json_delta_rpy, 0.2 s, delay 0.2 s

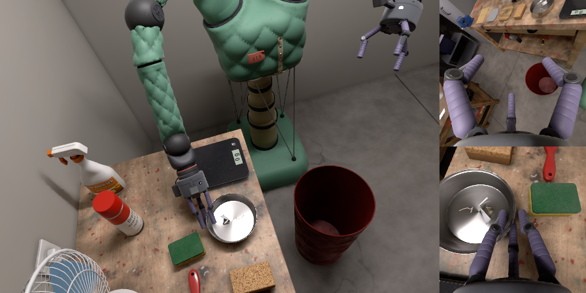R 729 -362 912, 76 10 -64, 47 -76 44, 25. L 555 193 1179, 63 -58 -51, -72 -69 -10, 102. Camera 1074 -251 1728, -59 -2 -81, 21 96 -17

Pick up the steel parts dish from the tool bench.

{"right": {"position": {"x": -0.5, "y": -0.1, "z": 0.8}, "grip": 0.00}}
